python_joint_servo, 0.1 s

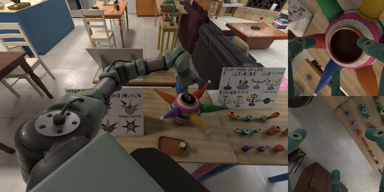R joints 122 23 -119 64 -93 111 -159, 592 -204 464, -1 0 -100, 91 -41 -1, 110, tips 0 -63 147, 55 31 147, -54 31 147. L joints 64 40 -59 90 -137 89 -145, 621 194 234, 35 -31 -89, -91 -35 -23, 81, tips 0 49 147, 41 -24 147, -43 -25 146. Torso joints 445. Base. Head 43 47. Camera 86 55 720, 50 46 -73, 68 -73 0
right.servo_j([2.133, 0.403, -2.074, 1.112, -1.631, 1.937, -2.768])
right.gripper.move(0.110)
right.move_thumb(0.000, -0.063, 0.147)
right.move_index(0.055, 0.031, 0.147)
right.move_middle(-0.054, 0.031, 0.147)
left.servo_j([1.118, 0.699, -1.034, 1.579, -2.390, 1.556, -2.534])
left.gripper.move(0.081)
left.move_thumb(0.000, 0.049, 0.147)
left.move_index(0.041, -0.024, 0.147)
left.move_middle(-0.043, -0.025, 0.146)
torso.move(0.445)
base.move(0.000, 0.000, 0.000)
head.move(0.748, 0.818)

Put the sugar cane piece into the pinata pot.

right.move_thumb(0.000, -0.064, 0.147)
right.move_middle(-0.055, 0.031, 0.147)
left.servo_j([1.197, 0.685, -1.102, 1.635, -2.385, 1.677, -2.545])
left.gripper.move(0.083)
left.move_thumb(0.000, 0.050, 0.147)
left.move_index(0.043, -0.025, 0.147)
